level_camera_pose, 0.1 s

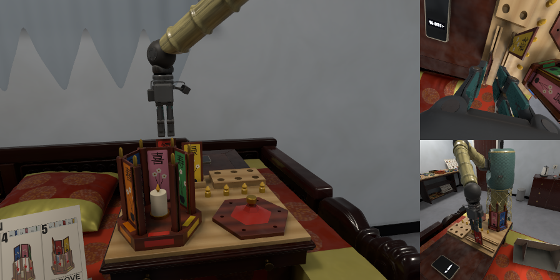R -144 183 836, 0 100 0, 15 0 -99, 24. Base. Camera 599, 0 25 97, 100 1 0
R464546459500600500515500401024 B500500500

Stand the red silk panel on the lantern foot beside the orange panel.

R464548459
